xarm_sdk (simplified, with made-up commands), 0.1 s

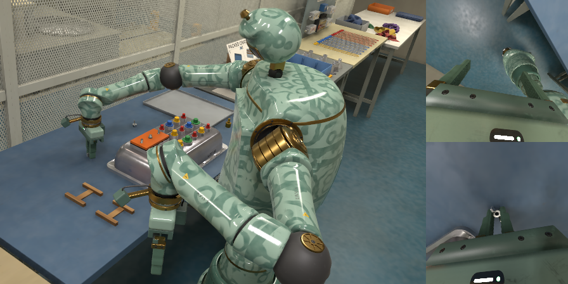R 591 -258 12, 0 0 -100, 59 -81 0, 15. L 294 383 211, 0 0 -100, 0 -100 0, 110. Base. Camera 280 1041 839, -8 -87 -48, -99 1 15
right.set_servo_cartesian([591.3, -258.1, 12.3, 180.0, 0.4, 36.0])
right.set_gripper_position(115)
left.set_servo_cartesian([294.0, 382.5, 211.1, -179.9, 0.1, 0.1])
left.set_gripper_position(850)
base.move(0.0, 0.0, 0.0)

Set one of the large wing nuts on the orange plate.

right.set_servo_cartesian([591.6, -258.1, 19.2, 179.9, 0.3, 36.1])
right.set_gripper_position(66)
left.set_servo_cartesian([293.8, 382.5, 211.1, -179.9, 0.1, 0.1])
